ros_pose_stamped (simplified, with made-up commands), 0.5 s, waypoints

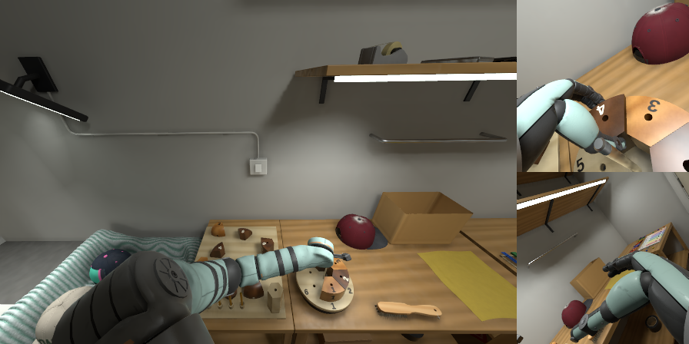R 320 -274 1075, 49 87 -2, 87 -49 6, 81, tips 13 -10 103, 18 89 104, 3 90 105. L 544 215 905, 22 -21 -95, -68 -73 1, 50, tips 13 -8 104, 18 -70 105, 3 -71 105. Base. Head 46 28. Camera 64 66 1539, 60 64 -48, 72 -69 -1
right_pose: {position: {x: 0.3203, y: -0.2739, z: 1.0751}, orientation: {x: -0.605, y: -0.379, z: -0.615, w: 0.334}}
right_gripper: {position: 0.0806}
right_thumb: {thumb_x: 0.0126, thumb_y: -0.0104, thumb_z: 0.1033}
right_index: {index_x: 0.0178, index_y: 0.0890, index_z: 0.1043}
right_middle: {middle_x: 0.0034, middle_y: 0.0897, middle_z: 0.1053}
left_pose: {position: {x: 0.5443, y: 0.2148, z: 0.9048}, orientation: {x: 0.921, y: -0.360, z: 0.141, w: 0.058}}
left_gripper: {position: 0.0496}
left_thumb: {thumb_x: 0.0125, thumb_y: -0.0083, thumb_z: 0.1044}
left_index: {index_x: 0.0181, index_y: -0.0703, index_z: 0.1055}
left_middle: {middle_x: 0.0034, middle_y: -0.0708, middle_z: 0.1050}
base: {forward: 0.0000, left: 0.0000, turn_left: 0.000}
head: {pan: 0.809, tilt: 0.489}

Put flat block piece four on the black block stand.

right_pose: {position: {x: 0.3204, y: -0.2739, z: 1.0751}, orientation: {x: -0.605, y: -0.379, z: -0.615, w: 0.334}}
right_thumb: {thumb_x: 0.0126, thumb_y: -0.0103, thumb_z: 0.1033}
left_pose: {position: {x: 0.5435, y: 0.2160, z: 0.8992}, orientation: {x: 0.921, y: -0.360, z: 0.138, w: 0.053}}
left_gripper: {position: 0.0528}
left_thumb: {thumb_x: 0.0123, thumb_y: -0.0064, thumb_z: 0.1045}
left_index: {index_x: 0.0180, index_y: -0.0721, index_z: 0.1054}
left_middle: {middle_x: 0.0033, middle_y: -0.0730, middle_z: 0.1051}
base: {forward: -0.0001, left: 0.0001, turn_left: 0.000}
head: {pan: 0.808, tilt: 0.488}
